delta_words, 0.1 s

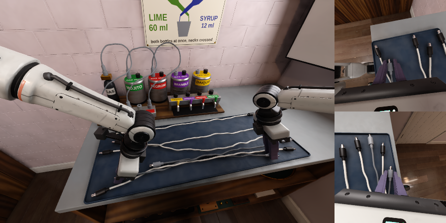R 417 445 266, 40 89 -22, -13 -19 -97, 21. L -169 448 183, -42 90 -6, -14 0 99, 23. Base. Camera 470, 0 65 76, 100 0 0

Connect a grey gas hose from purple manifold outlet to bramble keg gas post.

R right 1 down 2 tipaway 3 tipright 1 L right 13 away 2 tipaway 0 B500500500
